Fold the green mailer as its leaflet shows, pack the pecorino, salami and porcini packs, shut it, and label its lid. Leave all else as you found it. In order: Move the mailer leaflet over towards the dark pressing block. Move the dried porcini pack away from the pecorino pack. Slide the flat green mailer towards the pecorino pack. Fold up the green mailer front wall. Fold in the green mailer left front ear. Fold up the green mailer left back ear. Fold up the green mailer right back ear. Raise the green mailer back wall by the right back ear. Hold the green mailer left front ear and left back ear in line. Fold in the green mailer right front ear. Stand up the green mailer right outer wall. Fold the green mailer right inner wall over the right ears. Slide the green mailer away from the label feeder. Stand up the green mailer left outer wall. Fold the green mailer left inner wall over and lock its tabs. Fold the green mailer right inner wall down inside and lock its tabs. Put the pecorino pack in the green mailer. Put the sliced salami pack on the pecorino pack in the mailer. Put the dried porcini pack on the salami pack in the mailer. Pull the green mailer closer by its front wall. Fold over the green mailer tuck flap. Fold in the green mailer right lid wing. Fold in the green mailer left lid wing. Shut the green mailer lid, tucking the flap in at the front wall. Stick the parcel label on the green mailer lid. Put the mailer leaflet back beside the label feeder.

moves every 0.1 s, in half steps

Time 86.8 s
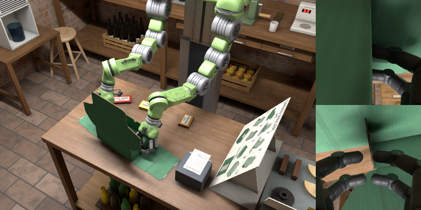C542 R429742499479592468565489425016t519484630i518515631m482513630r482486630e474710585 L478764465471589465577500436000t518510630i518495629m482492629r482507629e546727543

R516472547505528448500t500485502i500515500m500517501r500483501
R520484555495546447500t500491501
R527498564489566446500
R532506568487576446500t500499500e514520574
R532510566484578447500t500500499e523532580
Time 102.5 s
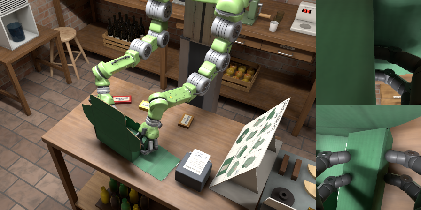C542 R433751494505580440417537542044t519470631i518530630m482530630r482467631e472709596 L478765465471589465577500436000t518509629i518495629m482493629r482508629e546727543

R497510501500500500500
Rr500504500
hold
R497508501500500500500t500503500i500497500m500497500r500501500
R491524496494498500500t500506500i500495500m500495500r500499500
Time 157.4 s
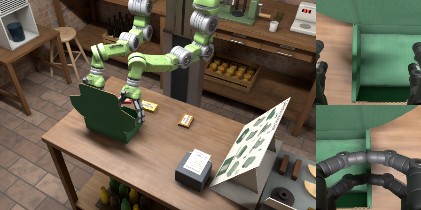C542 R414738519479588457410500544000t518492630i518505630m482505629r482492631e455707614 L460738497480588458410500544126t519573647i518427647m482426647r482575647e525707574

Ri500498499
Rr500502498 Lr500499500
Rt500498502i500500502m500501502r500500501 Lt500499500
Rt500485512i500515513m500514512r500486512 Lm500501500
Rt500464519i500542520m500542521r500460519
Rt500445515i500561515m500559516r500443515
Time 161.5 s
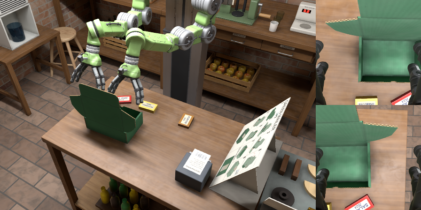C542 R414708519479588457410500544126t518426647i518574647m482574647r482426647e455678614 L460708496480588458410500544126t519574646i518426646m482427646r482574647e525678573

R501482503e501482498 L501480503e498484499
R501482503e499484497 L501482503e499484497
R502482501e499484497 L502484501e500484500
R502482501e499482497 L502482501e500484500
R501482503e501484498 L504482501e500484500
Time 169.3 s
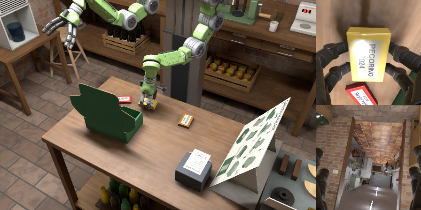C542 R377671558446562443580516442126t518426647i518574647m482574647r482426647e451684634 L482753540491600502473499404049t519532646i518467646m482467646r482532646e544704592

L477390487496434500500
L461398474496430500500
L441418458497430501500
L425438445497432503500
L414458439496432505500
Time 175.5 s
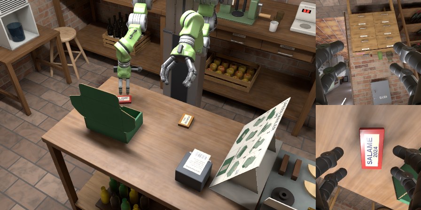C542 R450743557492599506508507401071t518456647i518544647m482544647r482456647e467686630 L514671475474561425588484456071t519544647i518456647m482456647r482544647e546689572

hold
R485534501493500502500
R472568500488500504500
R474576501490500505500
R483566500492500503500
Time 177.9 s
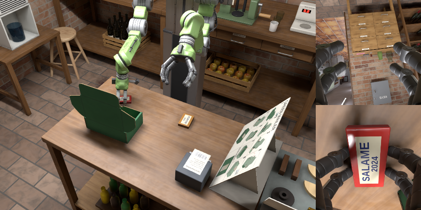C542 R445763557489599499508500400050t518467647i518534647m482533647r482467646e467695633 L514671475474561425588484456071t519544647i518456647m482456647r482544647e546689572

R500488500
R500470500500496500500m500485497
R500436500498480499500
R501406496498464499500
R500396483497456501500
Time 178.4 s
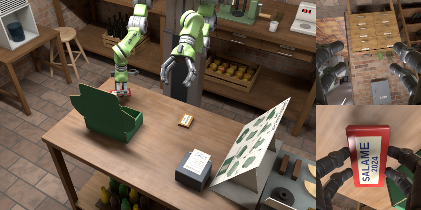C542 R445751556490599497522499402049t518468646i518533646m482533647r482468646e467692634 L514671475474561425588484456071t519544647i518456647m482456647r482544647e546689572

R497402463497454501500
R496416438497452503500
R495436419497452503500
R494456404497454503500
R492472398496454505500
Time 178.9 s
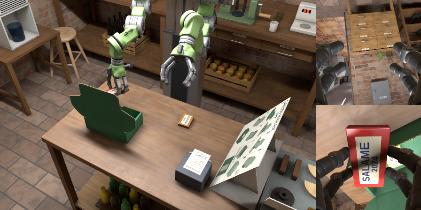C542 R444731535491599489564498423049t518468646i518533646m482533647r482468646e464684619 L514671475474561425588484456071t519544647i518456647m482456647r482544647e546689572

R493488396495454507500
R494506399495454507500
R494534414495454507500
R497554437493458506500
R498542467494472504500
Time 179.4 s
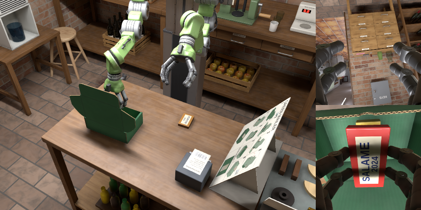C542 R442738512491598483589500455049t518468646i518533646m482533647r482468646e461681600 L514671475474561425588484456071t519544647i518456647m482456647r482544647e546689572

hold
R499502504
hold
R499508502
R496546494505500498500e493506478 Le499498497
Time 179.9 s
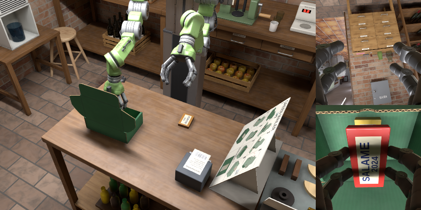C542 R442740511491598482590500456049t518468646i518533646m482533647r482468646e461682599 L514671475474561425588484456071t519544647i518456647m482456647r482544647e546689572

R494584489511500494500
R495586492513502494500
R496564499508502497500
R500534504503500497500
R500510506
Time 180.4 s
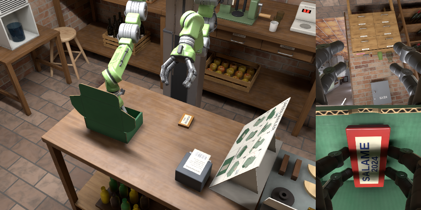C542 R441757509495599490590500456049t518468646i518533646m482533647r482468646e459681591 L514671474474561425588484456071t519544647i518456647m482456647r482544647e546689572

hold
hold
Rt500508499i500488498m500488498r500511498 L509536527516498498500t500502500i500498500m500498500r500502500
R499494502t500503500i500496500m500496500r500504500 L520574553533496493500
R500458504t500499500i500501500m500501500r500499500 L527590564540494492500
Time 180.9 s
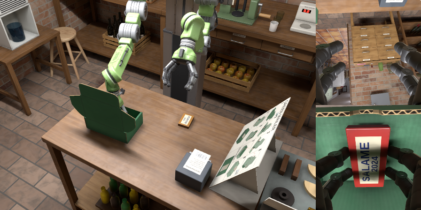C542 R441756510495599490590500456051t518467647i518534647m482534647r482467647e459681591 L517682482477572435589488456074t519545647i518455647m482455647r482545647e547689576

R498418506499500502500t500499500i500501500m500501500r500499500 L529590565540494492500
R481400516493502508500t500498500i500502500m500502500r500498500 L529588565540492492500
R463400535486502514500t500498500i500502500m500502500r500498500 L527590564540492492500
R447408548483502515500t500494500i500505500m500505500r500494500 L525590563538492491500
R439414552483504515500t500491500i500508500m500508500r500491500 L523590562538492491500
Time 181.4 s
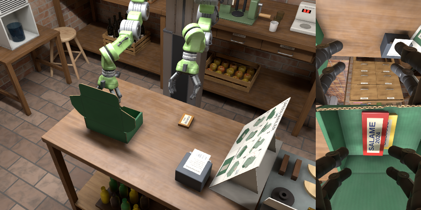C542 R433731516486597480589504455059t518463647i518538647m482538647r482463647e459682602 L524707499487592463591497459075t519546647i518455647m482455647r482545647e550689585

R435418552483504517500 L524592561538492489500
R434420554485504518500 L525592559538492489500
R432422555485504518500 L525594559538492489500
R434424554483504517500e492516544 L526594555537492488500e500498504
R433424556483502517500 L523598552527494491500
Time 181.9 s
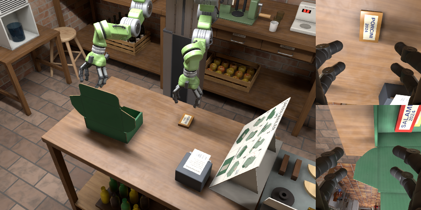C542 R416713528472590467587509451071t518457647i518543647m482543647r482457647e458686616 L530730514496600493594501465075t519546647i518455647m482455647r482545647e552689590

R433424556483502517500 L519594546516496493500
R431424557483504517500 L512558530
R431428557483504517500 L504518512
R432428555483504517500
R433428556483504517500
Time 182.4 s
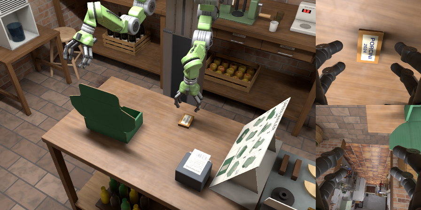C542 R396691544457577452584513447071t518457647i518544647m482543647r482457647e455688626 L533743520500600500594500467075t519546647i518455647m482455647r482545647e553693594

R433428556483504517500
R432428555483502517500
R431430557483502517500
R437434553483504515500
R461458534489502511500
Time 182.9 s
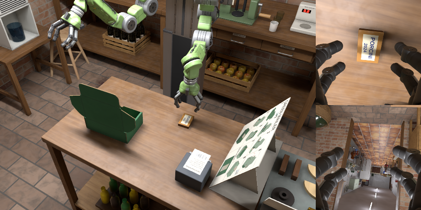C542 R378672557447562443580516442071t518457647i518544647m482543647r482457647e450687632 L533743520500600500594500467075t519546647i518455647m482455647r482545647e553693594

hold
hold
hold
R502498501 L502500501
R501498503
L502500501
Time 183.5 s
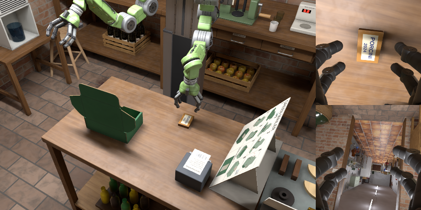C542 R377672558446561442580517443071t518457647i518544647m482543647r482457647e450688633 L533743520500600500594500467075t519546647i518455647m482455647r482545647e553693594

hold
hold
hold
L498534489492510505500
L493570478482518508500
L496578481485514505500
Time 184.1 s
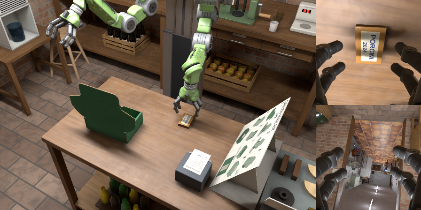C542 R377672558446561442580517443071t518457647i518544647m482543647r482457647e450688633 L532752517496600493592501460075t519546647i518455647m482455647r482545647e553698595

L498564489
L500552496496502500500
L500540500
L501522503
hold
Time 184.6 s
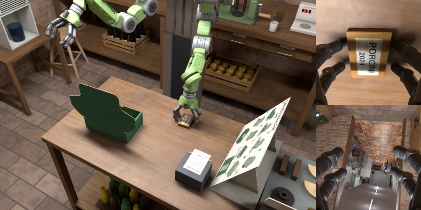C542 R377672558446561442580517443071t518457647i518544647m482543647r482457647e450688633 L531763515496599491591500459075t519546647i518455647m482455647r482545647e554703596

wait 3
Lt500497500i500503500m500503500r500497500
Lt500495500i500505500m500505500r500495500
hold
Lt500495500i500505500m500505500r500495500
Lt500495500i500505500m500505500r500495500
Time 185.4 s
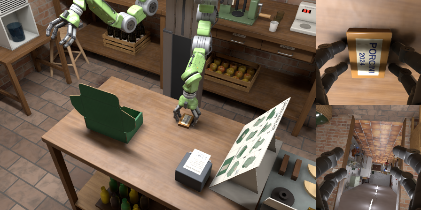C542 R377672558446561442580517443071t518457647i518544647m482543647r482457647e450688633 L531763515496599490591500459066t519541647i518459647m482459647r482541647e554703596

Lt500495500i500505500m500505500r500495500
Lt500495500i500505500m500505500r500495500
Lt500495500i500505500m500505500r500495500
Lt500495500i500505500m500505500r500495500
Lt500497499i500504499m500503499r500497499
Lt500494498i500510498m500509498r500491498
Lt500490498i500516497m500515497r500485497
L502498501t500489498i500516497m500516497r500484497
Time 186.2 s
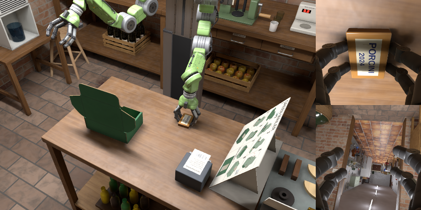C542 R377672558446561442580517443071t518457647i518544647m482543647r482457647e450688633 L531763515496599490591500459053t519534646i518465646m482465646r482535646e554703596

L502488501
L497472501
L474444501e495490490
L449422500499502502500e490484481
Re499502497 L424424497497502503500
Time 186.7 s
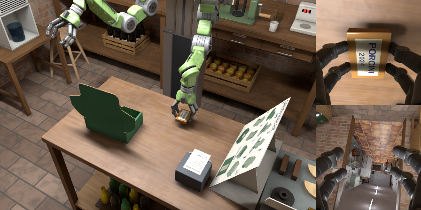C542 R377672558446561442580517442071t518457647i518544647m482543647r482457647e450687633 L526752515495599490591500458052t519534646i518466646m482466646r482534646e553700594

L407440496
L396456498497500501500
L392462497
L389468498497502503500
L391474499
